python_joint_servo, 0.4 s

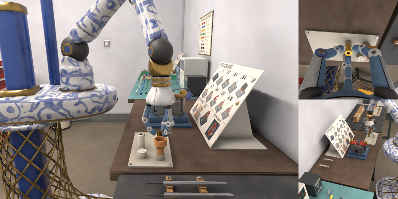R joints 29 41 -28 110 31 37 54, 337 -342 73, 0 0 -100, -65 -76 0, 26, tips 0 -21 147, 18 10 146, -18 10 146. Torso joints 571. Base. Camera 156 -967 337, 22 95 -24, 97 -23 -1
arm.servo_j([0.505, 0.713, -0.489, 1.917, 0.542, 0.641, 0.938])
arm.gripper.move(0.026)
arm.move_thumb(0.000, -0.021, 0.147)
arm.move_index(0.018, 0.010, 0.146)
arm.move_middle(-0.018, 0.010, 0.146)
torso.move(0.571)
base.move(0.000, 0.000, 0.000)

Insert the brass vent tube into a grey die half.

arm.servo_j([0.508, 0.718, -0.483, 1.920, 0.548, 0.632, 0.933])
arm.gripper.move(0.018)
arm.move_thumb(0.000, -0.015, 0.147)
arm.move_index(0.014, 0.008, 0.146)
arm.move_middle(-0.014, 0.008, 0.146)
